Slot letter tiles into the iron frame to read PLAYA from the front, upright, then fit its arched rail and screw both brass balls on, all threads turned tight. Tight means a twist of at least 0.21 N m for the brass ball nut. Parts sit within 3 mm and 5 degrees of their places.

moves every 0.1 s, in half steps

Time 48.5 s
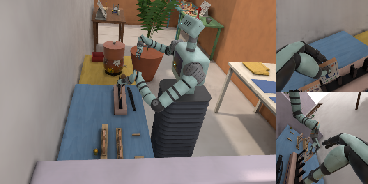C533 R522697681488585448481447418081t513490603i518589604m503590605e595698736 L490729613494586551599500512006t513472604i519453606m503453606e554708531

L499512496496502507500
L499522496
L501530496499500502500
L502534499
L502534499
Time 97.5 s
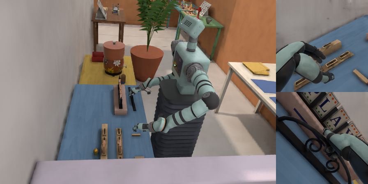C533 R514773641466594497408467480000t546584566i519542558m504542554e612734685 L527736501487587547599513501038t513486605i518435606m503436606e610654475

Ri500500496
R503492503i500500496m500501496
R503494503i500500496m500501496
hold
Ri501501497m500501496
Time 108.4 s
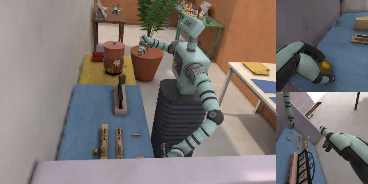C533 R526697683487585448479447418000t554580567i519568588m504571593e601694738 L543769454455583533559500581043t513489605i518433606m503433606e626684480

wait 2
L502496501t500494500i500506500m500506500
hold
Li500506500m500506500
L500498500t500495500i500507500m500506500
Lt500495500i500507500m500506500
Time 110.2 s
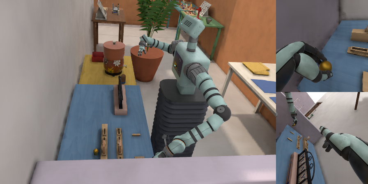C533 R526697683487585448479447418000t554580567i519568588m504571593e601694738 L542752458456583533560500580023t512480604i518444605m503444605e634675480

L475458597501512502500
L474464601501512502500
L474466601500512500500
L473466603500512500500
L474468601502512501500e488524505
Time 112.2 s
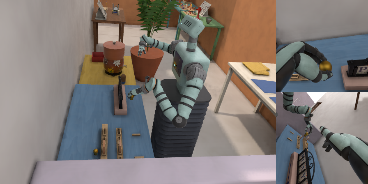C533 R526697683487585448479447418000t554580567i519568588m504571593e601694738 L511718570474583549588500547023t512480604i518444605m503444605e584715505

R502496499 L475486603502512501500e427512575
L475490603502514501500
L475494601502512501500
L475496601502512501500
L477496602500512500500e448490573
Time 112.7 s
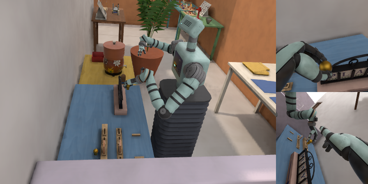C533 R526697683487585448479447418000t554580567i519568588m504571593e601694738 L503717600480583552593500536023t512480604i518444605m503444605e565717527

L476494599499512502500e451482571
L474494599502512501500e454476568
L475496601504512501500e442454556
L475496601502512501500e434432548
L474496599502512501500e448438560
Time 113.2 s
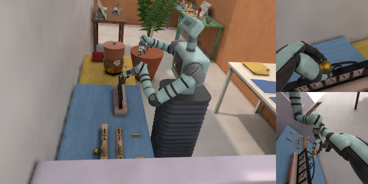C533 R526697683487585448479447418000t554580567i519568588m504571593e601694738 L495717630486583553597500525023t512480604i518444605m503444605e549705545

L472494598502512501500e467454574
L474494599502510501500e478460583
L476496599502510501500e478446583
L476496599502512501500e475424580
L478508585504510501500e484424572
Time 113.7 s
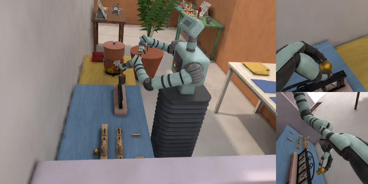C533 R526697683487585448479447418000t554580567i519568588m504571593e601694738 L488717659493584554599500514023t512480604i518444605m503444605e541689568

L481528559504506501500e496446559
L489540530502504501500e503470542
L496544507e504488522
L499530496e504496509
L502512494e503500505
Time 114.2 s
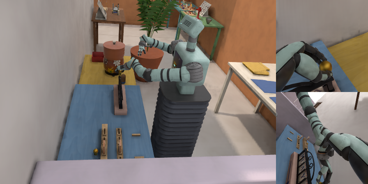C533 R526697683487585448479447418000t554580567i519568588m504571593e601694738 L485728668494583555599500510023t512480604i518444605m503444605e540681578

hold
hold
hold
hold
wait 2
L504494495
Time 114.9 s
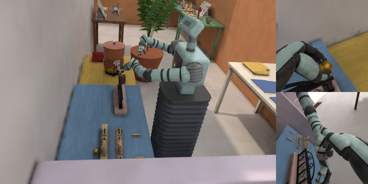C533 R526697683487585448479447418000t554580567i519568588m504571593e601694738 L485728668494583555599500511023t512480604i518444605m503444605e540681578

hold
hold
hold
L500500500
L500504500e502492509
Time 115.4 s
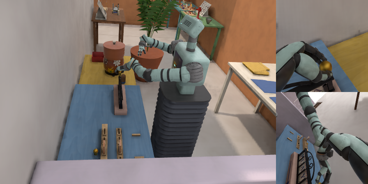C533 R526697683487585448479447418000t554580567i519568588m504571593e601694738 L485729668494583555599500511023t512480604i518444605m503444605e541682578

L501502498e498488508
L501500498e500490506
L503500497e500490506
L503500497e501490504
Le498490506
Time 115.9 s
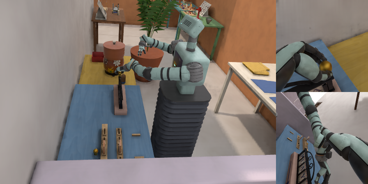C533 R526697683487585448479447418000t554580567i519568588m504571593e601694738 L484730668494583555599500511023t512480604i518444605m503444605e540679579

L501496498
L501496496e499488504
L504496495e498486501
Le499488502
L505496495
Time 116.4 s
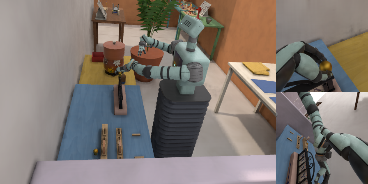C533 R526697683487585448479447418000t554580567i519568588m504571593e601694738 L484730668494583555599500511023t512480604i518444605m503444605e539676579

L507494498
L506496502
L503496503
L501496502
L498496499
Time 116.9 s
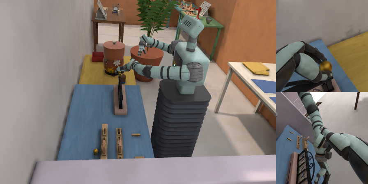C533 R526697683487585448479447418000t554580567i519568588m504571593e601694738 L484731669494583555599500511023t512480604i518444605m503444605e540676580

L499496496
hold
L504496495
L503498497
L503500497
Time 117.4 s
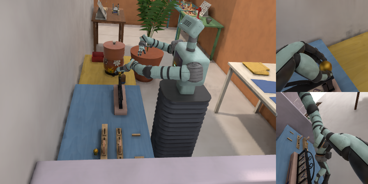C533 R526697683487585448479447418000t554580567i519568588m504571593e601694738 L484731668494583555599500511023t512480604i518444605m503444605e539676580

hold
hold
hold
L502500499
L502502499
L503500497
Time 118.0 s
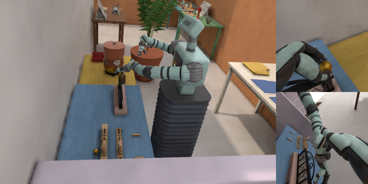C533 R526697683487585448479447418000t554580567i519568588m504571593e601694738 L484732668494583555599500511023t512480604i518445605m503444605e540677580

L503498497e501494504
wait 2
Lt503483496i500511497m501505498
Lt501494499i500504499m500502499
Lt500501500i500499500m500499500
Lt500501500
Lt500501500i500498500m500498500
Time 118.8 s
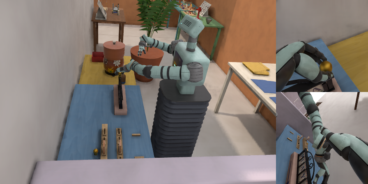C533 R526697683487585448479447418000t554580567i519568588m504571593e601694738 L484732668494583555599500511027t512483604i518443605m503443605e540676580

Lt500502500i500498500m500497500
Lt500505500i500494500m500494500
Lt500508500i500490500m500491500
Lt500505500
hold
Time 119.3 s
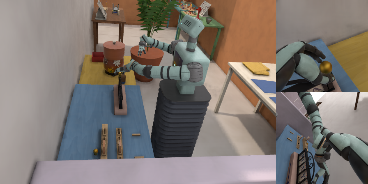C533 R526697683487585448479447418000t554580567i519568588m504571593e601694738 L484732668494583555599500511043t512489605i518433606m503433605e540676580

hold
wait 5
L503492497
L503474488
L504456480
L504444472
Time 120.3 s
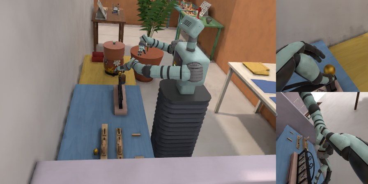C533 R526697683487585448479447418000t554580567i519568588m504571593e601694738 L485726665494583555599500511044t512489604i518432605m503433605e537673577

L505438462500498500500
L500448440497492497500e478460446
L496462418493484494500e480462438
L494474405492480491500e486470434
L492482398490478491500e489476435
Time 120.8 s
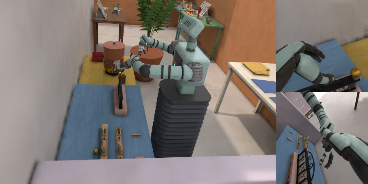C533 R526697683487584448479447418000t554580567i519568588m504571593e601694738 L484715645491586551597497523044t512489604i518432605m503433605e532664560

L492486396490476491500e494474434
L492488396490476491500e497476439
L492484398490478491500e502472442
L492484398488478490500
L492486396488476490500
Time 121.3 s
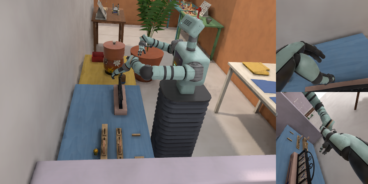C533 R526697683487584448479447418000t554580567i519568588m504571593e601694738 L481712617488591541589492544044t512489604i518432605m503433605e532656542

L492488396490476491500
L490486395490476491500
L490486397490476491500
L490486397490476491500
L490486395488476490500
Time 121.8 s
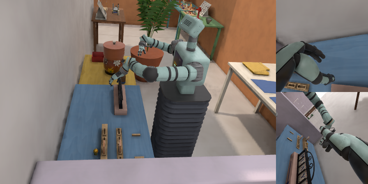C533 R526697683487585448479447418000t554580567i519568588m504571593e601694738 L478709588487595530576490564044t512489604i518432605m503433605e536650526

L492486396488476490500
L492486396490476493500
L490486395490476493500
L490486397490476491500
L490486397490476491500
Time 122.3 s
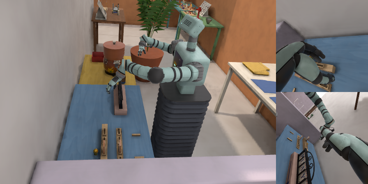C533 R526697683487585448479447418000t554580567i519568588m504571593e601694738 L476705559489598518559491580044t512489604i518432605m503433605e542645515

L490486397490476493500
L492486398490478493500
L492486398490478491500
L492486398490476491500
L492486398490476493500
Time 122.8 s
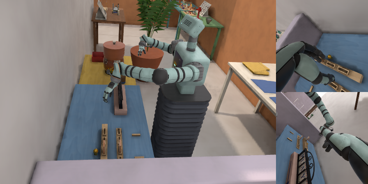C533 R526697683487585448479447418000t554580567i519568588m504571593e601694738 L473702530495600508539495592044t512489604i518432605m503433605e546643509

L491486400490478493500
L491486406490478493500
L493488423491482495500
L496492447493488496500
L499496473
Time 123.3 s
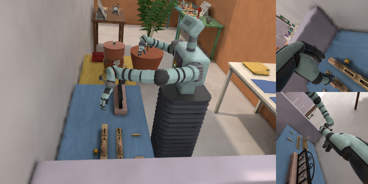C533 R526697683487585448479447418000t554580567i519568588m504571593e601694738 L471700510500600501523499597044t512489604i518432605m503433605e547644507

L502496492
hold
hold
hold
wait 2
L502500501
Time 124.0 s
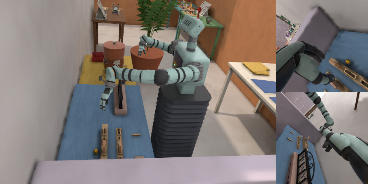C533 R526697683487585448479447418000t554580567i519568588m504571593e601694738 L471700509500600500523500597044t512489604i518432605m503433605e547644507

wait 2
L502496499
hold
R502500499e496504501 L502500499e497500503
R502508499e496512501 L502508499e498510501
R502518499e496522501 L502520499e497528497
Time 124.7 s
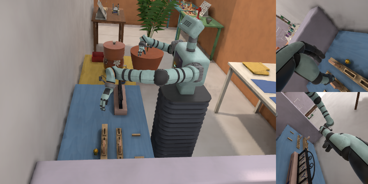C533 R526698683487585448479447418000t554580567i519568588m504571593e601695738 L471701510500600500523500597044t512489604i518432605m503433605e547645508

R501528498e496532501 L501530498e495538495
R501538498e496542501 L501540498e495546495
R501544498e496546499 L501546498e494552492
R502552499e499550496 L502552499e494556492
R502546499501500498500e499546498 L502548499e494550492
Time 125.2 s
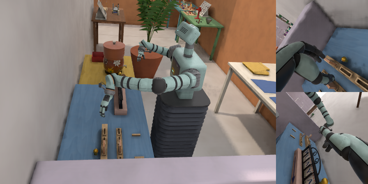C533 R525711683487585448479447418000t554580567i519568588m504571593e601707738 L471715509500600500523500597044t512489604i518432605m503433605e546658505

R502540499e496542499 L502542499e493544494
R502540499e497542497 L502540499501500498500e493544494
R502536499e499540498 L502536499e493540494
R502532499e498536499 L502532499e494538492
R502534499e498538499 L502536499e494540492
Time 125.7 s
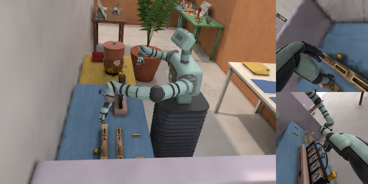C533 R525722683488585449479447418000t554580567i519568588m504571593e601719737 L471726509501600500523500597044t512489604i518432605m503433605e544669503

R502534499e496538499 L502536499e494540492
R502536499e496538499 L502536499e494540492
R502538499e496540499 L502536501e492540491
R502540501e497544497 L502538499e492542491
R502536501e497542497 L502538499e492542491
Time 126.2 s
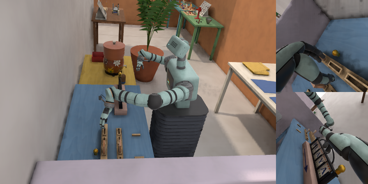C533 R525734683488585449479447418000t554580567i519568588m504571593e601730736 L471738509501600500523500597044t512489604i518432605m503433605e543681500

R502532499e496538499 L502532499e492538491
R503536497e497542497 L502534499e492540491
R502536499e497542497 L504536499e492542491
R502532501e497540497 L504530499e492538491
R504526499e496536499 L502524499e494534492
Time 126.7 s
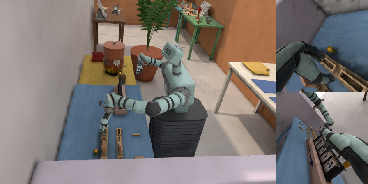C533 R525744683488585449478447418000t554580567i519568588m504571593e601741736 L471748509501600500523500597044t512489604i518432605m503433605e542691497

R504518499499500502500e496530501 L502516501499498502500e494528492
R504506499e496518501 L504504501
hold
L504494499
hold
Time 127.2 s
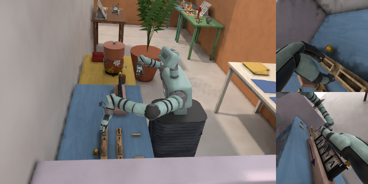C533 R526746683487585448479447418000t554580567i519568588m504571593e601745735 L471750509500600500523500597044t512489604i518432605m503433605e541694495

hold
L497504497
L484506483502494501500
L470508467502484501500
L457512448500478500500
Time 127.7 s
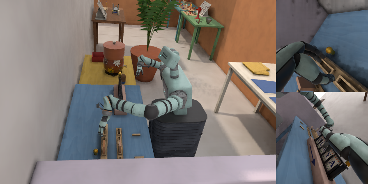C533 R526746683487585448479447418000t554580567i519568588m504571593e601745736 L467751506500600501517499599044t512489604i518432605m503433605e539696497

L452516434500476500500
L468520429500484500500
L491526429499494502500
L503530437
L506532450
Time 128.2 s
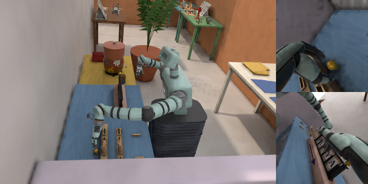C533 R526746683487585448479447418000t554580567i519568588m504571593e601745735 L460758487500600501504499600044t512489604i518432605m503433605e535703499

L504538470
L503540490
L502538499
L502534499
L502518501
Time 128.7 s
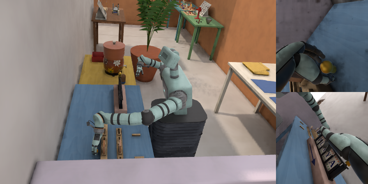C533 R526747683487585448479447418000t554580567i519568588m504571593e601745735 L461769483500600501505499600044t512489604i518432605m503433605e535709499

L504504501500498500500
hold
hold
Lt501496500i500503500m500503500
Lt501494500i500505500m500505500
Li500505500m500505500
